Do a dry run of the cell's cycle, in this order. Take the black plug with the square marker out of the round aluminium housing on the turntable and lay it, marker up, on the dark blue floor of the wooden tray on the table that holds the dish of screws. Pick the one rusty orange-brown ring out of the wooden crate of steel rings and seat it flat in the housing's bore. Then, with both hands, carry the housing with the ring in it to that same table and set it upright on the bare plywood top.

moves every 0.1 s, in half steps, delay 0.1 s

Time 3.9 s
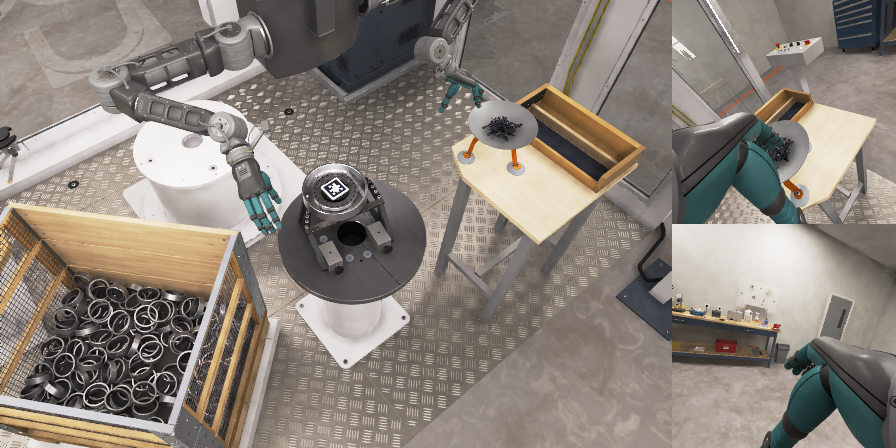C556 R462738422544584468508461408096t515488623i521606624m504606625r487607622e356712500 L592775547503599486402500481096t515512623i521394624m504394625r487393622e604686617

B497562483
B496556484
B496547487
B496535490
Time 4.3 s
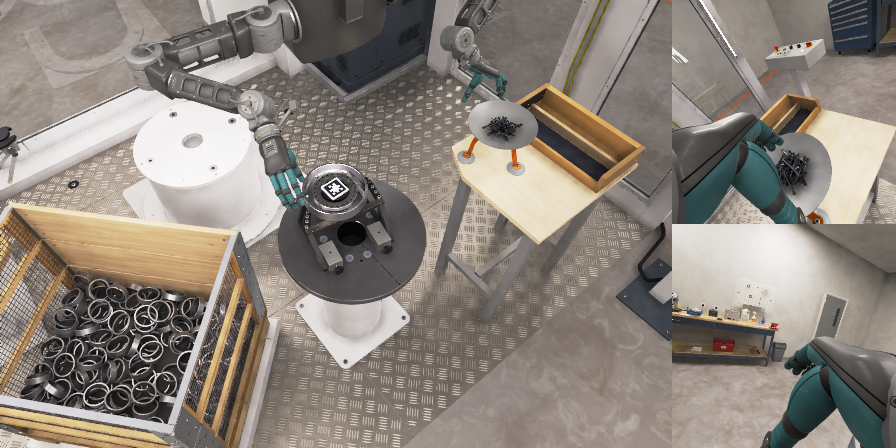C556 R475738438543584466503461408096t515488623i521606624m504606625r487607622e372712521 L610774557502599486401500486096t515512623i521394624m504394625r487393622e626686626

B498521494
hold
hold
hold
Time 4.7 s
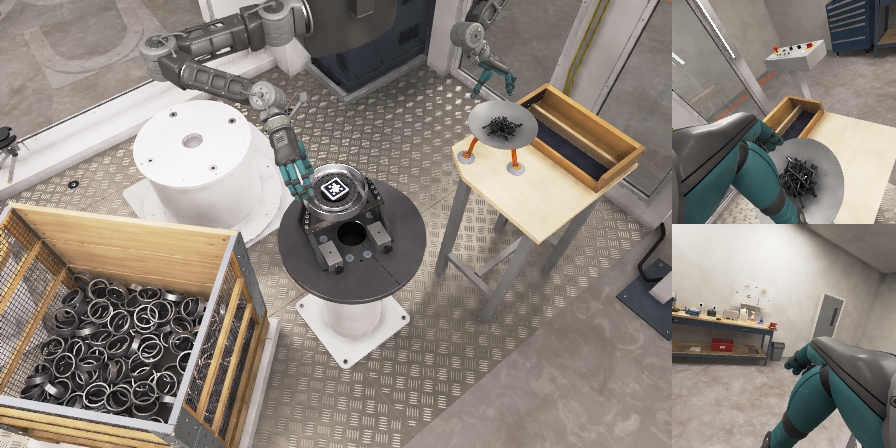C556 R479738443542584465502461408096t515488623i521606624m504606625r487607622e379712530 L616774560502599485401500487096t515512623i521394624m504394625r487393622e635686630

hold
hold
hold
hold
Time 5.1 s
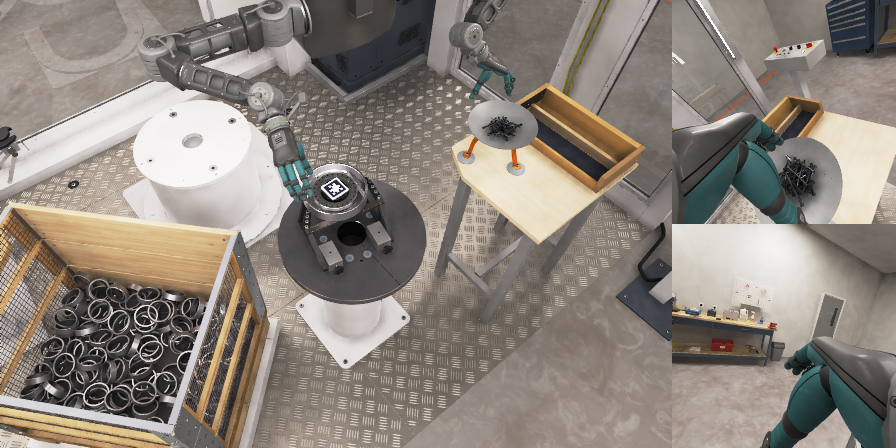C556 R478738443542584465502461408096t515488623i521606624m504606625r487607622e379712529 L615774559502599485401500487096t515512623i521394624m504394625r487393622e634686630

hold
Lr500504501
Li501500500m501500500r500524499
Li502500500m502500500r501558481
Lr502560455
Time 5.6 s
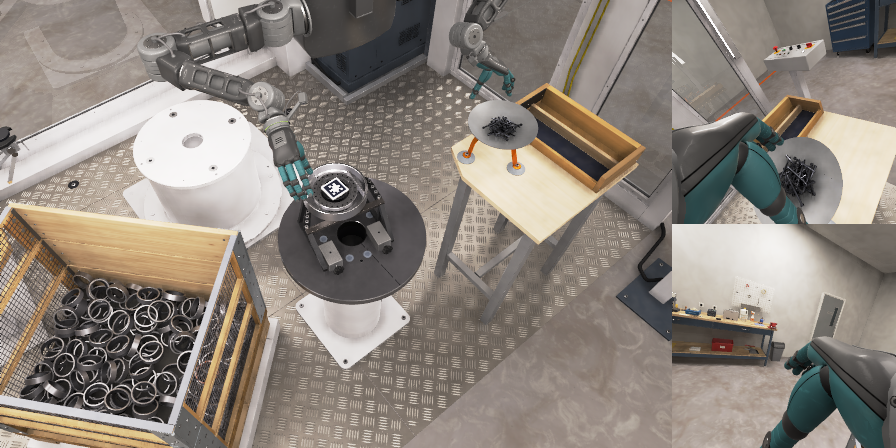C556 R478738443542584465502461408096t515488623i521606624m504606625r487607622e379712530 L615774560502599485401500487096t515512623i522395624m504394625r487409622e634686630

Li502500500r503539449
hold
Lr501501485
hold
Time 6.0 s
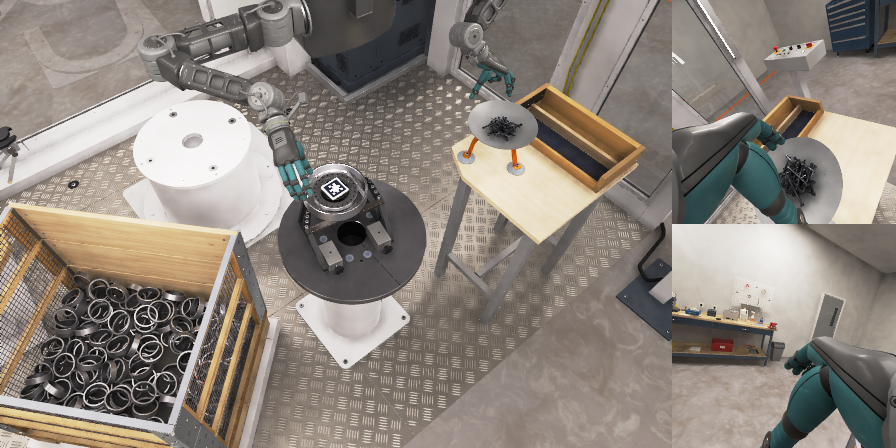C556 R478738443542584465502461408096t515488623i521606624m504606625r487607622e379712530 L615774560502599485401500487096t515512623i524395624m506394625r490461570e635686630

Lr500499497
L501502502499498503500
L501506504497494507500
L501512509496490512500e500506514
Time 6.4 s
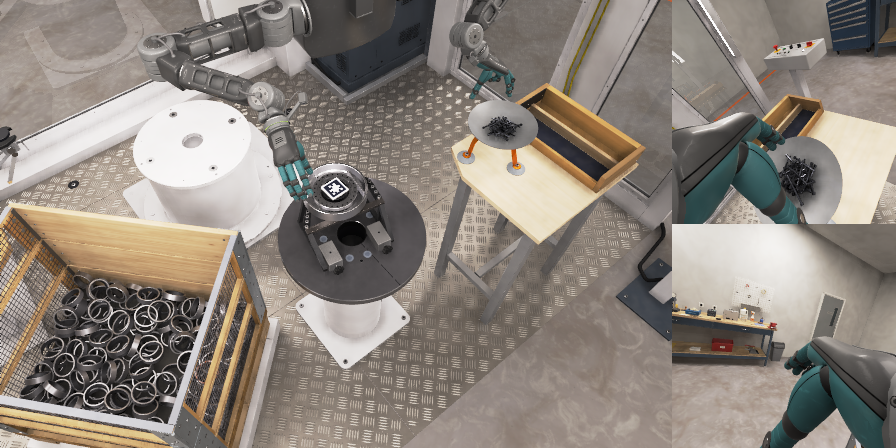C556 R478738443542584465502461408096t515488623i521606624m504606625r487607622e379712530 L615775560501599485401498486096t515512623i524395624m506394625r490460566e635686630

L500520514495484518500e501504523
L498524516491478523500e501508531
L497528517489472529500e502516542
L492532517486468536500e501522548
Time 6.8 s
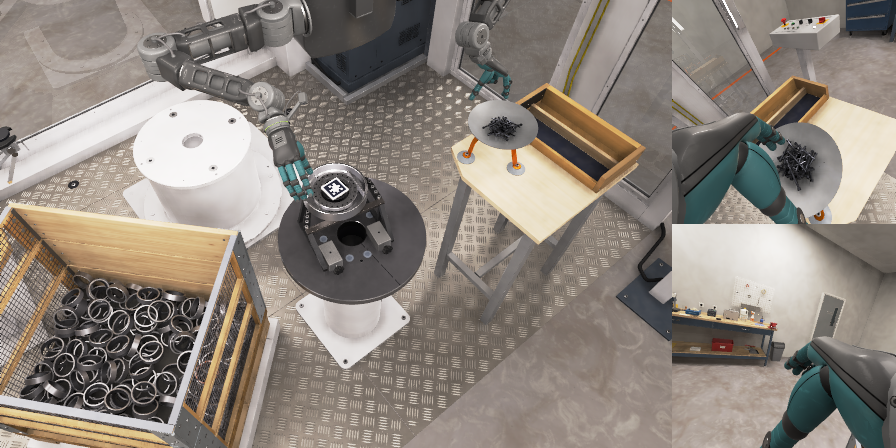C556 R478738443542584465502461408096t515488623i521606624m504606625r487607622e379712530 L614779562489597479405484474096t515512623i524395624m506394625r490460566e635687635

L487534516483462543500e500526558
L480536513479456548500e498532562
L473534506475450553500e495540561
L466530496474444558500e495548564
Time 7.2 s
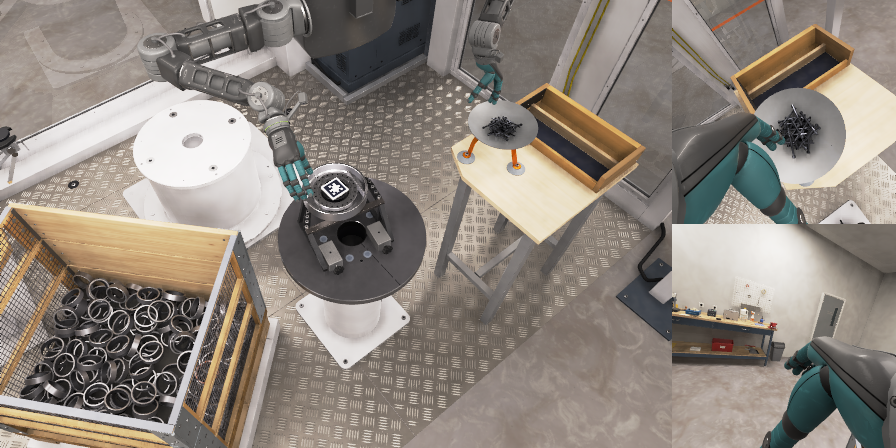C556 R478738443542584465502461408096t515488623i521606624m504606625r487607622e379712530 L610786565468586460427451453096t515512623i524395624m506394625r490460566e635693646

L461524485472438565500e491560562
L458518473469434569500e489566563
L457508461468430575500e484576559
L459500450467426580500e481588554
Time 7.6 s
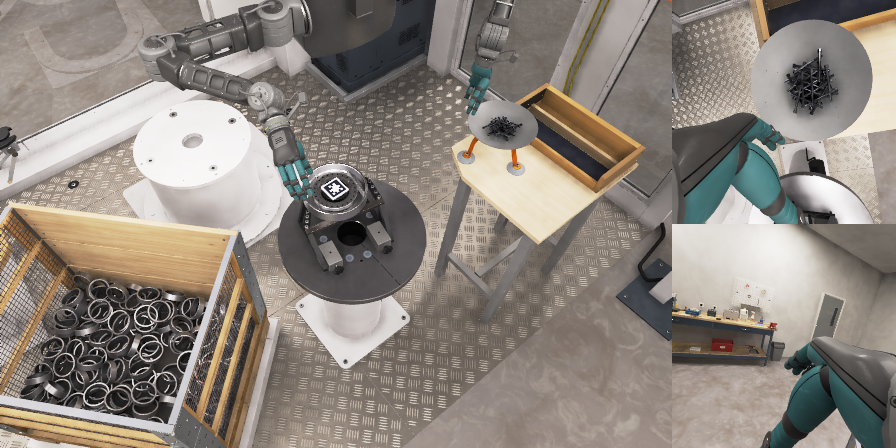C556 R478738443542584465502461408096t515488623i521606624m504606625r487607622e379712530 L601789559460556427484418445096t515512623i524395624m506394625r490460566e634704659

L464492440468422585500e475596546
L471488435470422588500e473604535
L478484428472422594500e470612523
L481486426474424597500e467612505
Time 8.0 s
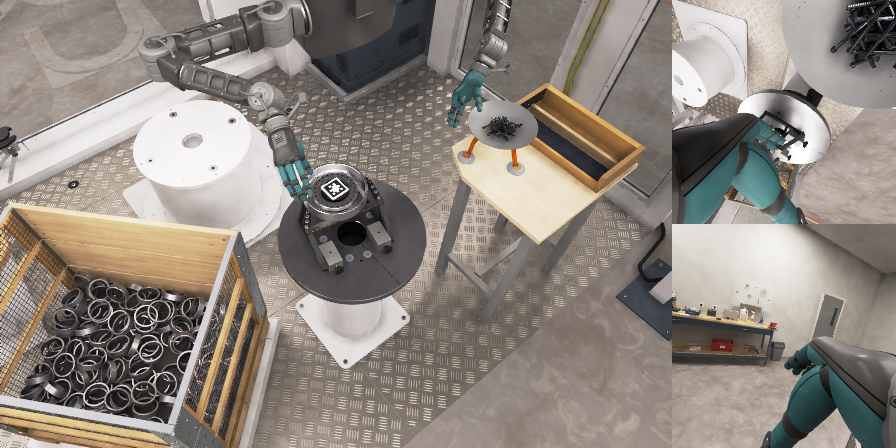C556 R478738443542584465502461408096t515488623i521606624m504606625r487607622e379712530 L595786545487519403560424477096t515512623i524395624m506394625r490460566e629724669

L482494427481426600500e466612492
L482502430486430601500e464612479
L473512431490436603500e459612465
L461522435497442603500e458606451
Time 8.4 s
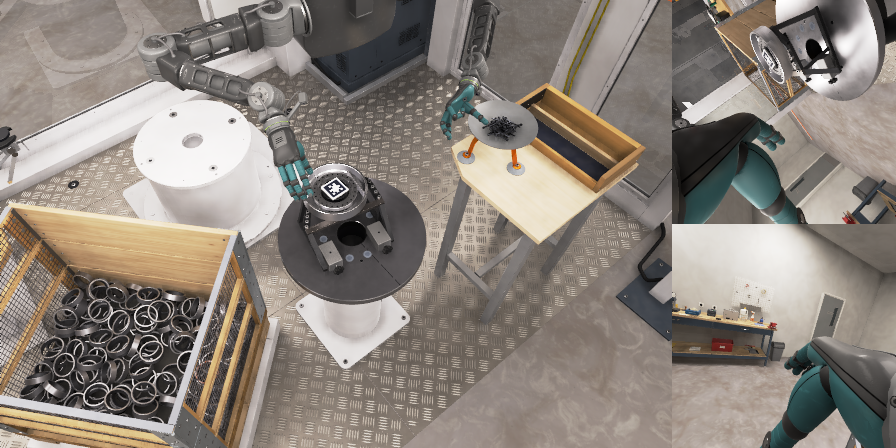C556 R478738443542584465502461408096t515488623i521606624m504606625r487607622e379712530 L593785530530514406595485528096t515512623i524395624m506394625r490460566e622747667

L443530437503448601500e457598440
L424542441510456597500e456590428
L404544447516462591500e455580419
L387542454521470585500e456568414
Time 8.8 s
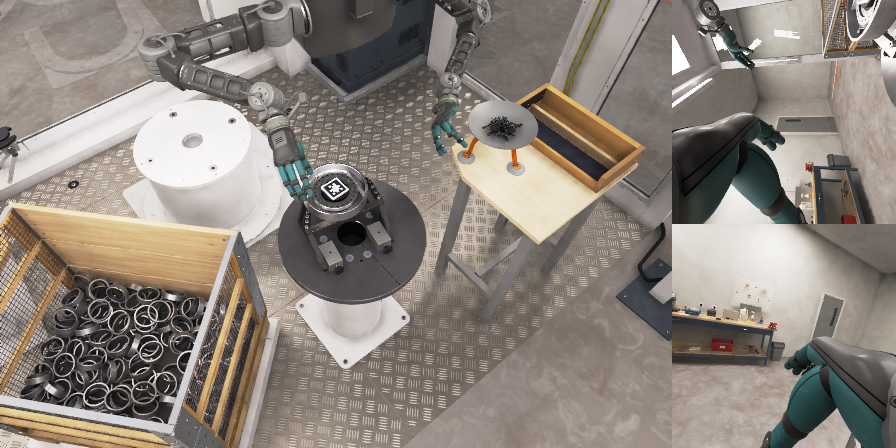C556 R478738443542584465502461408096t515488623i521606624m504606625r487607622e379712529 L580793518541545421566544560096t515512623i524395624m506394625r490460566e613768655

L369540463525478577500e457556408
L359538474529484567500e461544406
L354532488532488558500e461534406
L353526500535492549500e460524409
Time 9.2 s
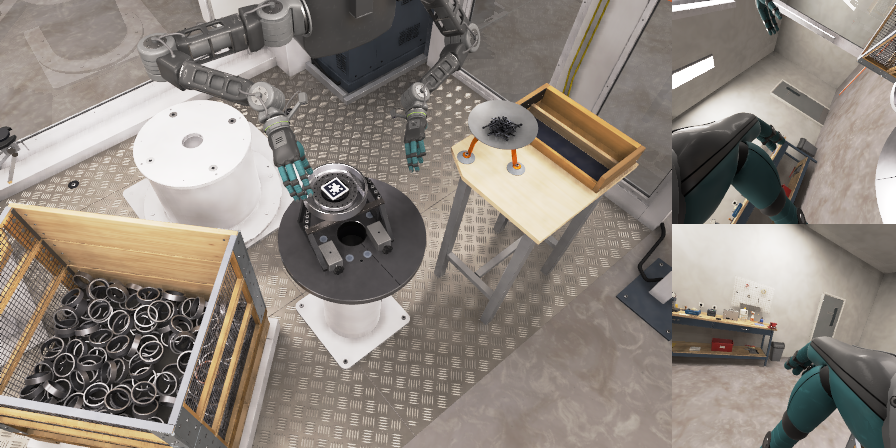C556 R478738443542584465502461408096t515488623i521606624m504606625r487607622e379712529 L547803512516579441524555580096t515512623i524395624m506394625r490460566e602782631

L358522511534496540500e462516412
L368518522533498531500e464510418
L380514530532500522500e466504424
L395510535530502516500e468498432
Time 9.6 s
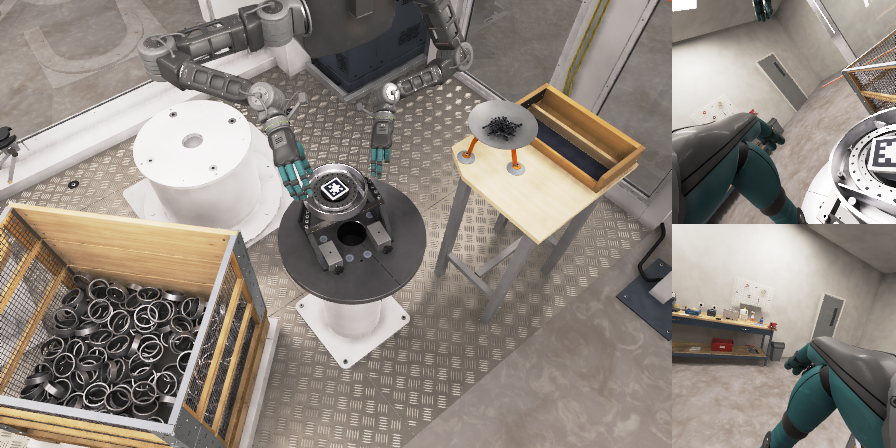C556 R478738443542584465502461408096t515488623i521606624m504606625r487607622e379712530 L521807516499592460511540591096t515512623i524395624m506394625r490460566e596784618

L411508536527502511500e473496439
L426508538522502507500e476496446
L441506535519502504500e478494457
L454506529516502502500e482494466
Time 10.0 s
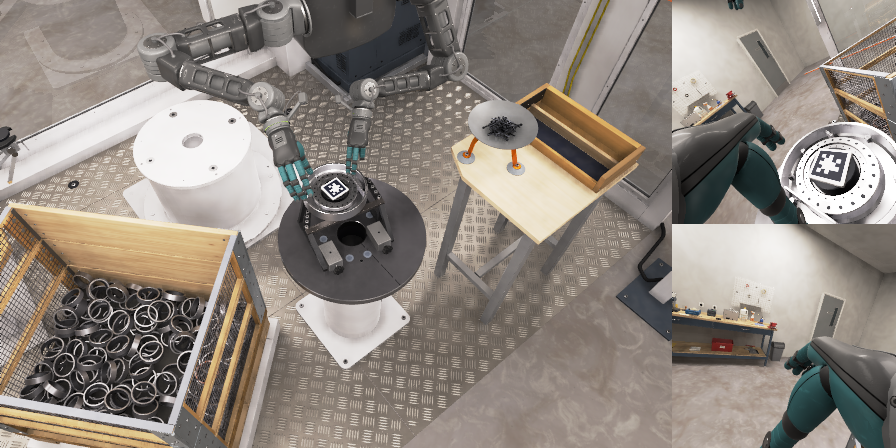C556 R478738443542584465502461408096t515488623i521606624m504606625r487607622e379712530 L502810525492597479510522597096t515512623i524395624m506394625r490460566e588784603

L467504522512502499500e487494473
L480504516e490496482
L490500510504500499500e496498491
hold
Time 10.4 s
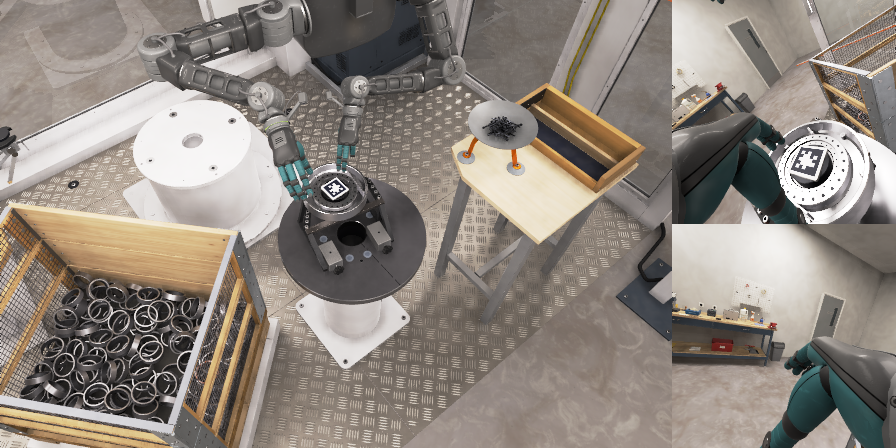C556 R478738443542584465502461408096t515488623i521606624m504606625r487607622e379712530 L497810529492598484511516598096t515512623i524395624m506394625r490460566e586783599

hold
hold
hold
L493514478503500498500
L484528458508500494500
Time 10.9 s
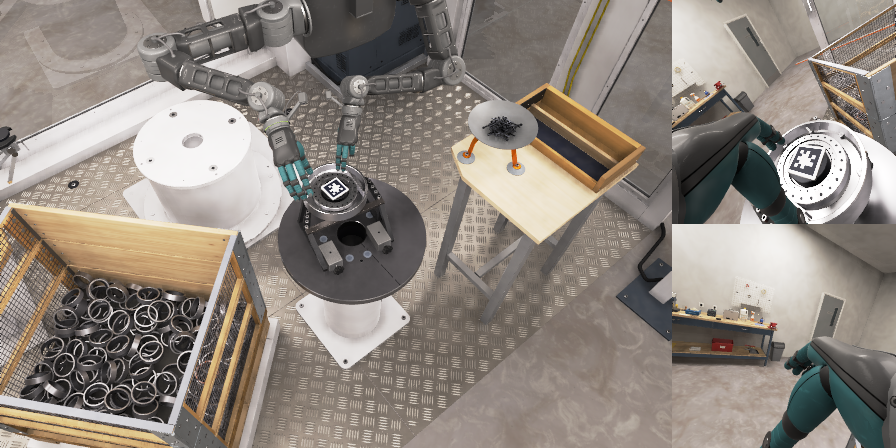C556 R478738443542584465502461408096t515488623i521606624m504606625r487607622e379712530 L497811529492599485511516598096t515512623i524395624m506394625r490460566e586783599

L475538442513500494500
L474542440513502494500
L478544442513500494500
L482542449510500493500
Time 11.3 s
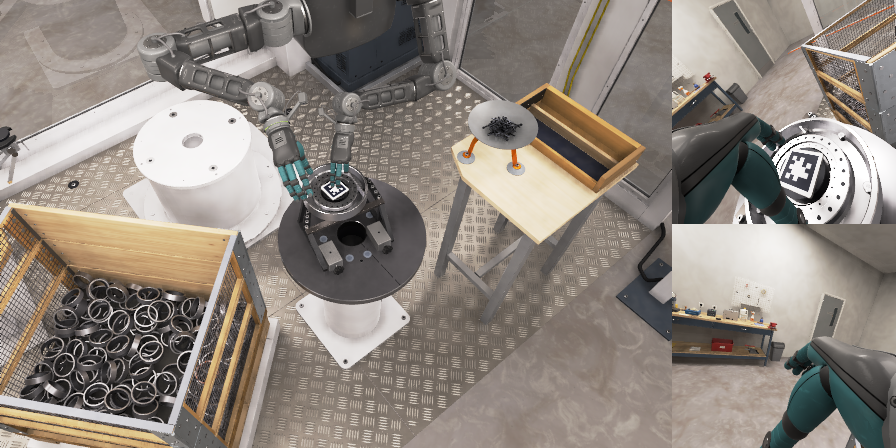C556 R478738443542584465502461408096t515488623i521606624m504606625r487607622e379712530 L492819518497600494512507599096t515512623i524395624m506394625r490460566e578782592

L486538466507500496500
L493532483
L498530497e496500498
L500528500
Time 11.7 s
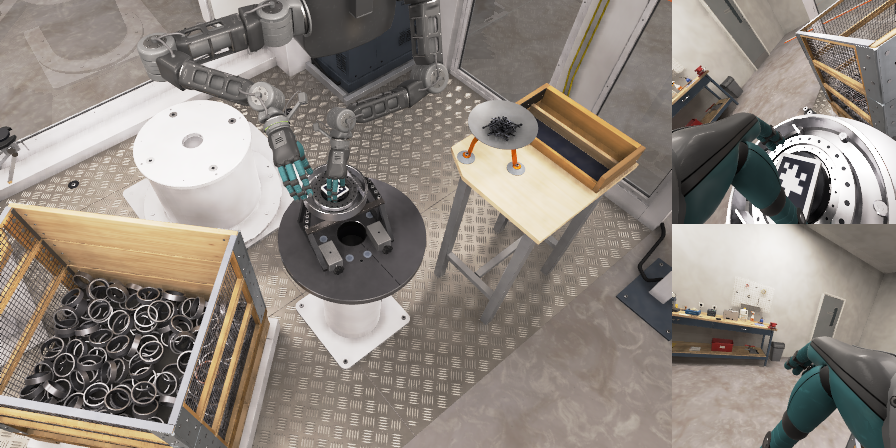C556 R478738443542584465502461408096t515488623i521606624m504606625r487607622e379712530 L490827511500600498512502599096t515512623i524395624m506394625r490460566e570781587

L502518499500500500500
hold
hold
L499500503t500488501i500513501m501512500
L501498504502500499500
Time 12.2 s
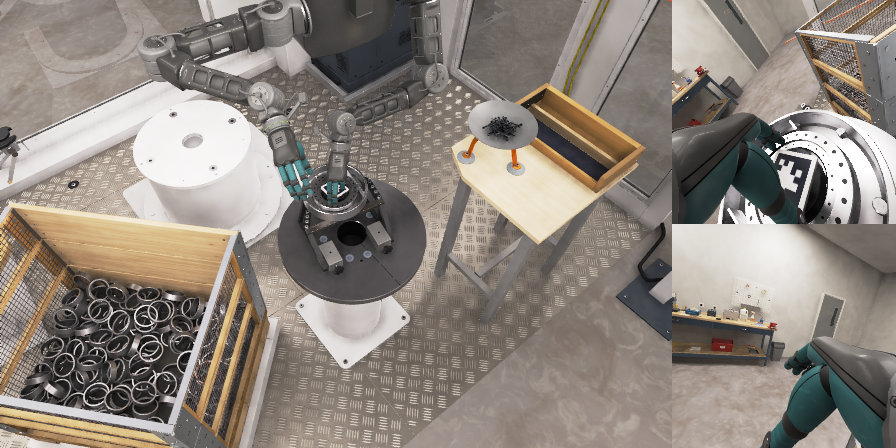C556 R478738443542584465502461408096t515488623i521606624m504606625r487607622e379712530 L490829511500600498512502599096t515510624i524398625m506396625r490460566e570781587

Lt500493501i500506500m500512500
Lm499500500
Lt500493501i499501500m500501500r500500499
Lt500490502i499503501r500500497
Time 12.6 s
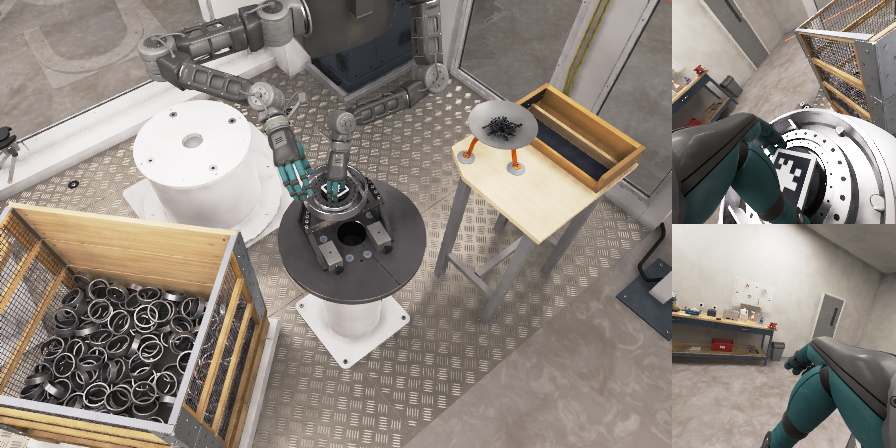C556 R478738443542584465502461408096t515488623i521606624m504606625r487607622e379712530 L490829512500600498512502599086t515504624i524404625m506403625r490460566e570781587

L500500500t500491501i500504501m501503500
L500502500t500493501i500505501m500505500r500500497
Lr500500497
hold
Lr500500497
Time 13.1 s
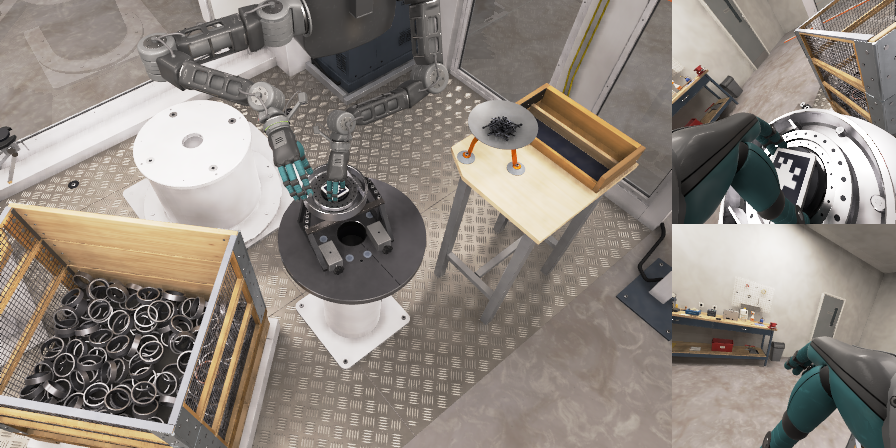C556 R478738443542584465502461408096t515488623i521606624m504606625r487607622e379712530 L490829512500600498512502599084t515503625i524405626m506403625r490459562e570781587

hold
L500500500t500492501r500499498
L500486500r500499498
L500468500
L500448500r500499498
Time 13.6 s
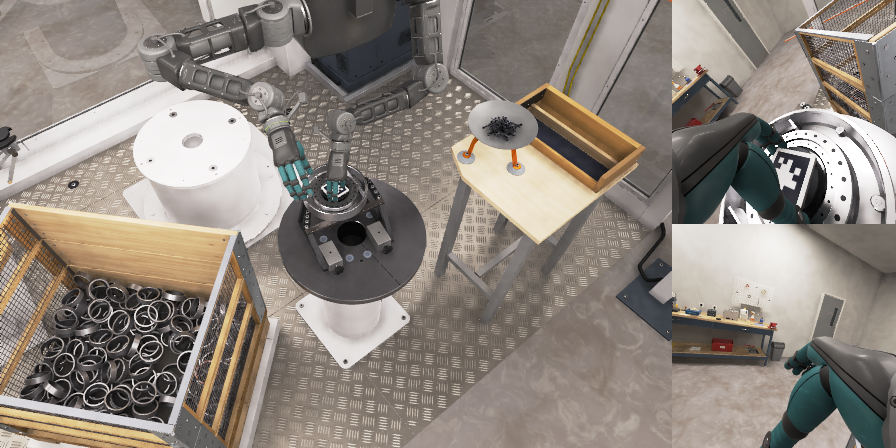C556 R478738443542584465502461408096t515488623i521606624m504606625r487607622e379712530 L490828512500600499512501599083t515502625i524405626m506403625r490459559e570781587

L503436498498500501500e517482479
L521426495497498502500e531476479
L546426493496496501500e544480490
L575446490491492501500e558490511
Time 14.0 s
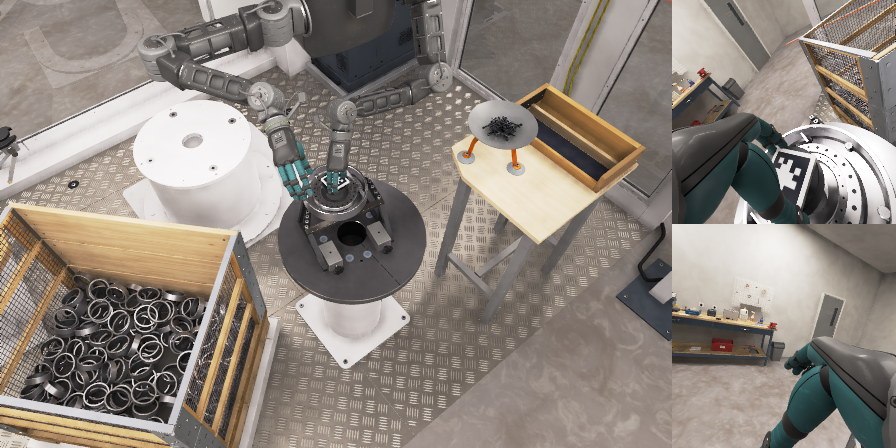C556 R478738443542584465502461408096t515488623i521606624m504606625r487607622e379712530 L491816511499600497511503599083t515502625i524405626m506403625r490458557e574778584

L596470488489490502500e572494528
L609486487488488503500e577494539
L608490485487488502500e575492543
L608492485487488502500e572490546
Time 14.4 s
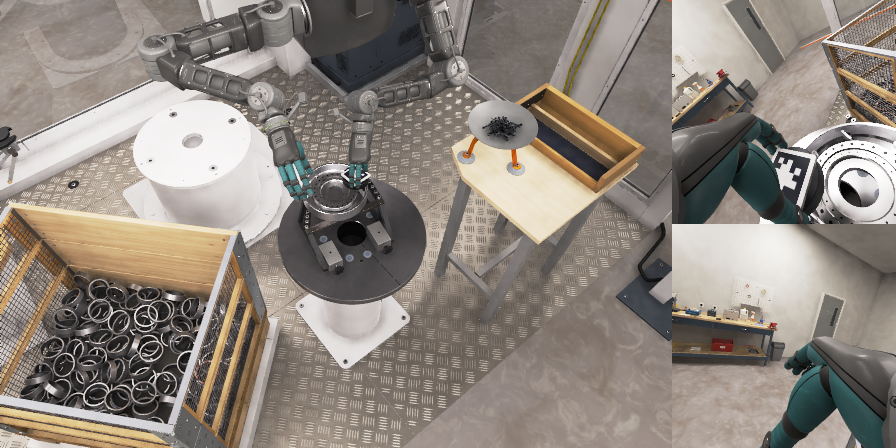C556 R478738443542584465502461408096t515488623i521606624m504606625r487607622e379712530 L510808509498599490504510599083t515502625i524405626m506403625r490458557e588776588

L608492485487488502500e567488549
L609492487487488502500i498505501m501505501e564484551
L608492488488488503500e559482552
L606494486488488503500e555480552
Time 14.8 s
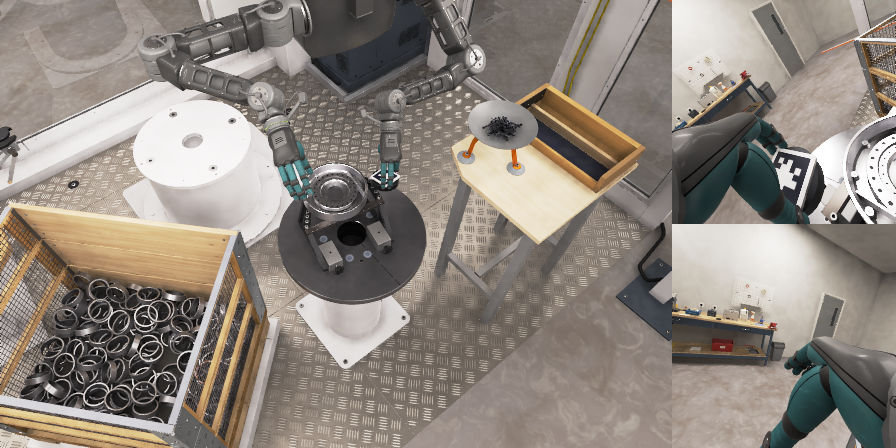C556 R478738443542584465502461408096t515488623i521606624m504606625r487607622e379712530 L533806505498598480496520598083t515503625i524405626m506404625r490458557e602773599

L606492486487490502500e549480551
L608492485487490502500e546478551
L609494487487488502500e542478549
L609492487485488503500
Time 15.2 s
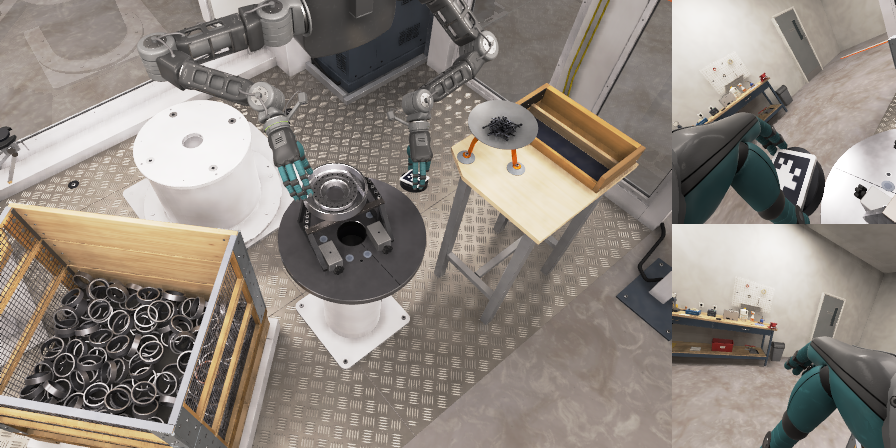C556 R478738443542584465502461408096t515488623i521606624m504606625r487607622e379712530 L555805502497596471488528595083t515503625i524405626m506404626r490458557e613769609

L608492488487488502500
L609492489488488503500
L607492490488488503500
L609494496488486503500e523478538
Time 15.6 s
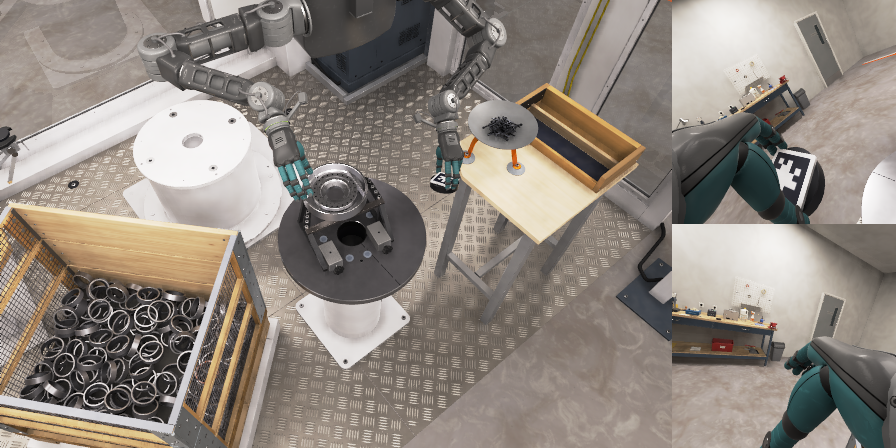C556 R478738443542584465502461408096t515488623i521606624m504606625r487607622e379712530 L581803498498592461478538590083t515503624i524405626m506404626r490458557e621764621

L608496502489486502500e522476536
L609498508492486503500t500491501i499504500m502504500
L607500512492488503500
L606500518494486502500
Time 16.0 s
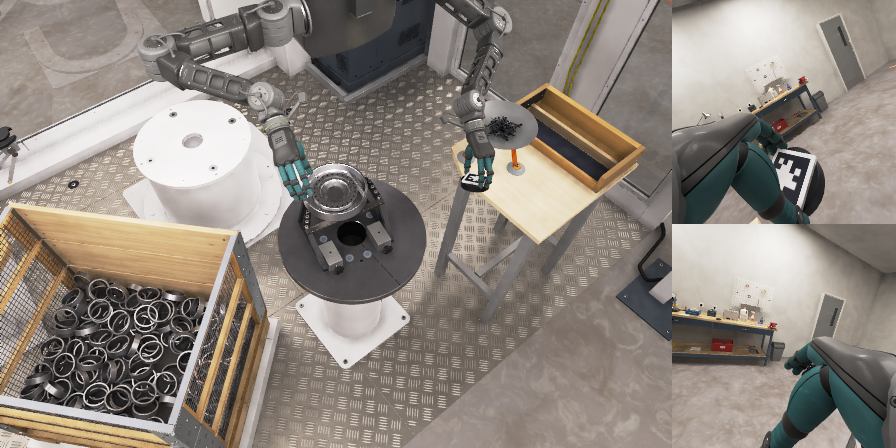C556 R478738443542584465502461408096t515488623i521606624m504606625r487607622e379712530 L601803498500590456469542585083t515503624i524405626m506404626r490458557e624760626

L608502524495486503500
L605504530497486502500e515474536
L604504536497486502500
L600504541499484503500
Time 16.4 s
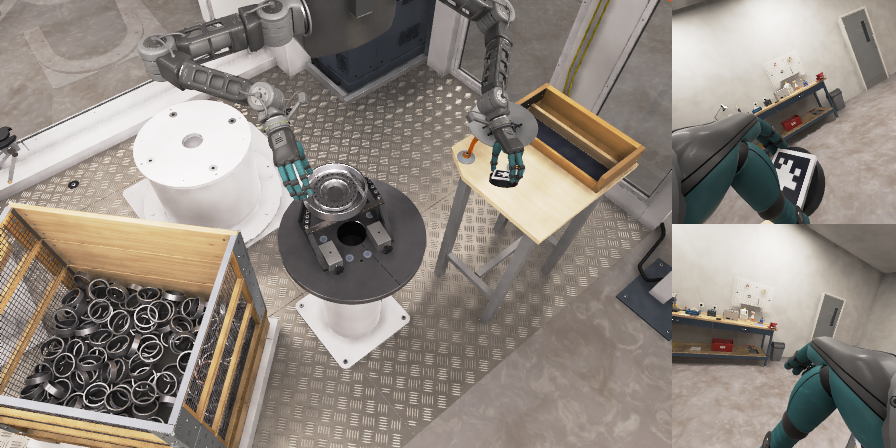C556 R478738443542584465502461408096t515488623i521606624m504606625r487607622e379712530 L623803503503588452460545580083t515503624i524405626m507404626r490458557e627755634

L596508546502484503500
L594508550502486503500
L594508553502486503500
L591510559505486504500
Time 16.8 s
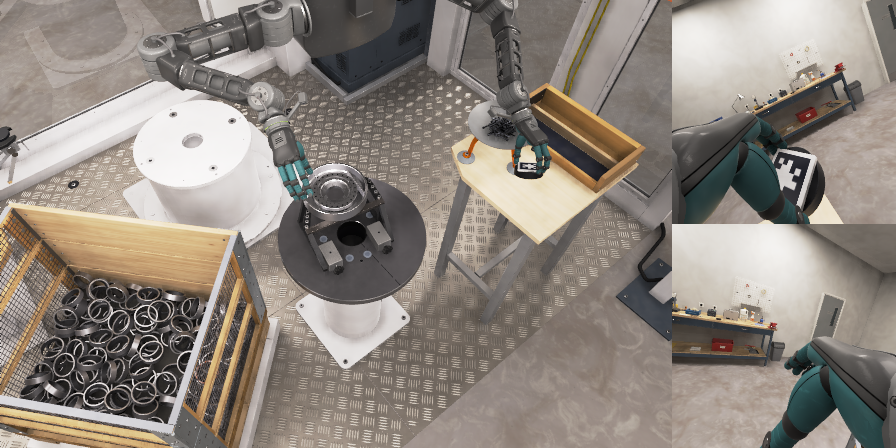C556 R478738443542584465502461408096t515488623i521606624m504606625r487607622e379712530 L644805512505588453451543576083t515503624i524405626m507404626r490458557e629750641

L589512560505486504500e512462528
L588512562505486504500
L589510560507486503500
L588512562508486504500
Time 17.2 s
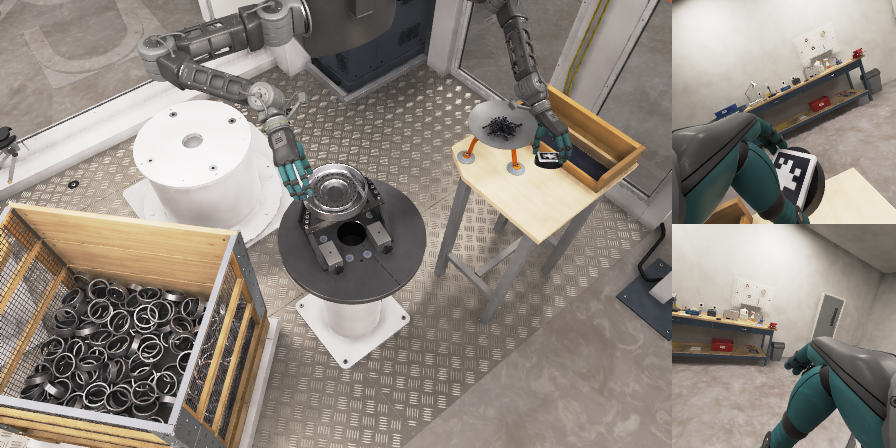C556 R478738443542584465502461408096t515488623i521606624m504606625r487607622e379712530 L663807524507590457442539572083t515503624i524405626m507404626r490458557e631743647

L588510562505486504500
L588510562505486504500
L586512563507486503500
L585510558505486504500
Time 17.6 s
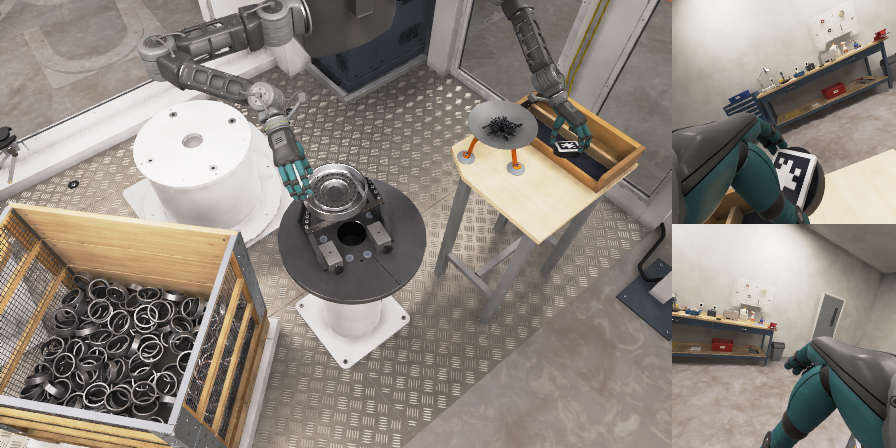C556 R478738443542584465502461408096t515488623i521606624m504606625r487607622e379712530 L682810538509592462434534567083t515503624i524405626m507404626r490458557e633738651

L580510554505486504500
L564508544504488502500
L543504531503492501500
L520502515
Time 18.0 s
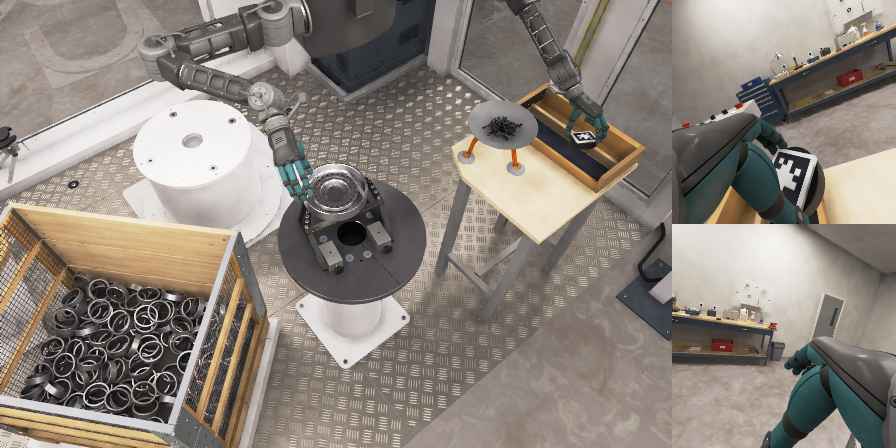C556 R478738443542584465502461408096t515488623i521606624m504606625r487607622e379712530 L698813549510594466427530562083t515503624i524405626m507404626r490458557e634735650

L508500504
hold
hold
hold
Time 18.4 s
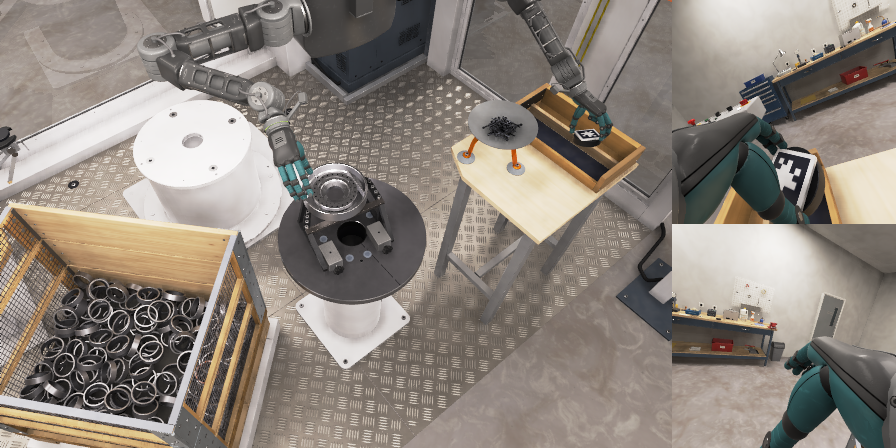C556 R478738443542584465502461408096t515488623i521606624m504606625r487607622e379712530 L701813551510594467426530561083t515503624i524405626m507404626r490458557e634735650

Lt502490501m500504499
hold
L499500498
L499500498501500502500
Lt499491501
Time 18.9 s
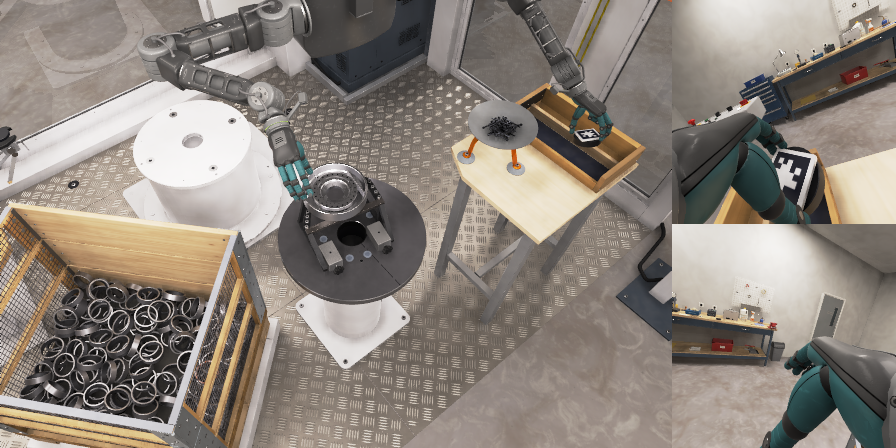C556 R478738443542584465502461408096t515488623i521606624m504606625r487607622e379712530 L701813551510594467426530561083t516502625i524405625m506404625r490458557e634735650

hold
hold
hold
hold
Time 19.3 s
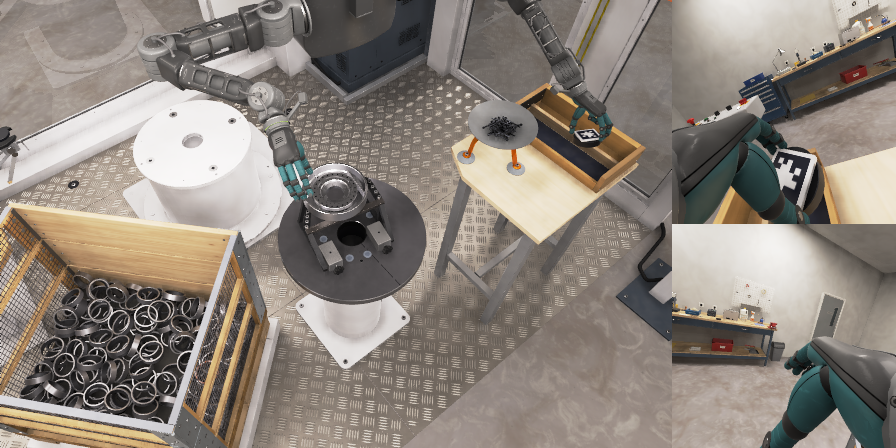C556 R478738443542584465502461408096t515488623i521606624m504606625r487607622e379712530 L701813551510594468426529561083t515502624i524405625m506403625r490458557e634734649

hold
L507514503507504503500e502504489
L513530505515508504500e507500471
L518540505519510504500
L523540506524510503500
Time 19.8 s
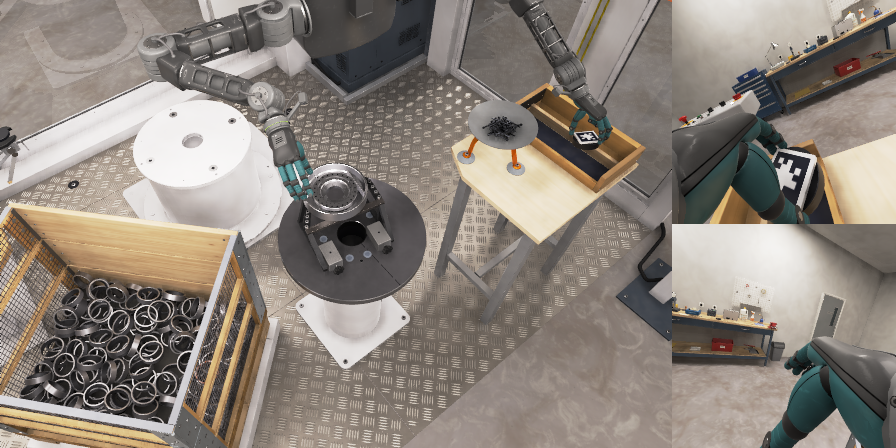C556 R478738443542584465502461408096t515488623i521606624m504606625r487607622e379712530 L702817552507596474428523565083t515502624i524405625m506403625r490458557e635735647

L524550508528512505500
L527556508529514507500
L522564507526512506500
L515566504519510504500
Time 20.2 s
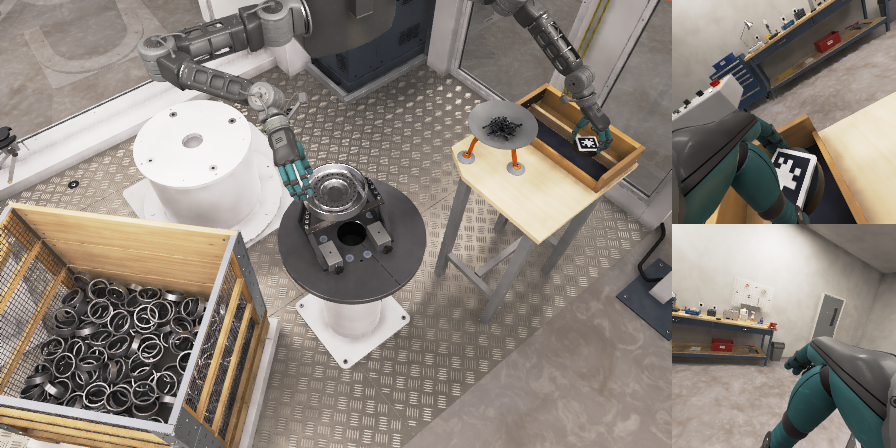C556 R478738443542584465502461408096t515488623i521606624m504606625r487607622e379712530 L708830554501600494434505575083t515502624i524405625m506403625r490458557e634741630

L509564503513506501500
L505560504
L502550503
L501536502
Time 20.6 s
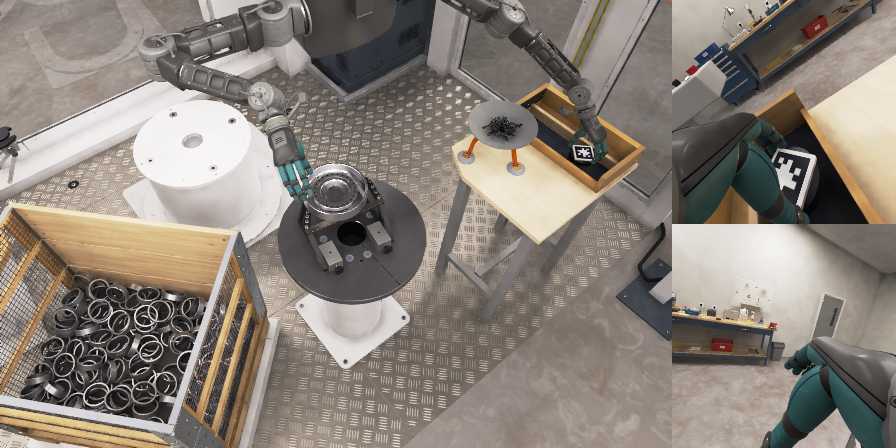C556 R478738443542584465502461408096t515488623i521606624m504606625r487607622e379712530 L709841555500600500436500577083t515502624i524405625m506403625r490458557e630749619

L504522499
L502516499e472510430
L493514500e477506441
L494510502e487502470
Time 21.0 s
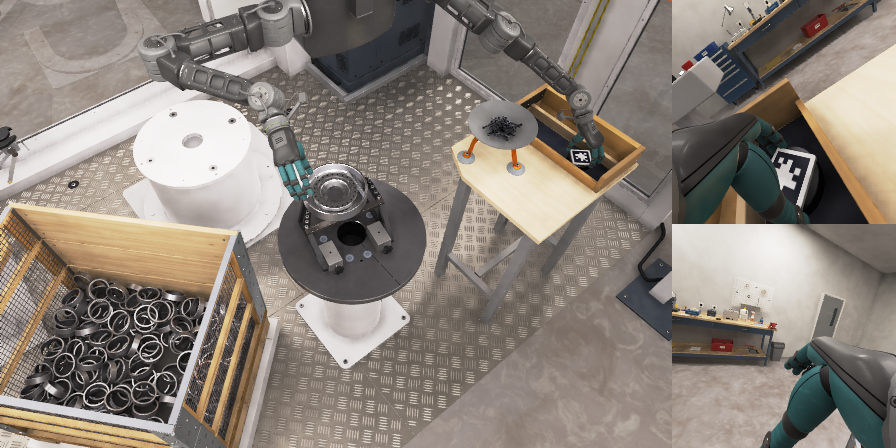C556 R478738443542584465502461408096t515488623i521606624m504606625r487607622e379712530 L709846555500600499436501577083t515502624i524405625m506403625r490458557e625753607

L495508503e496502491
Le499504498
hold
hold
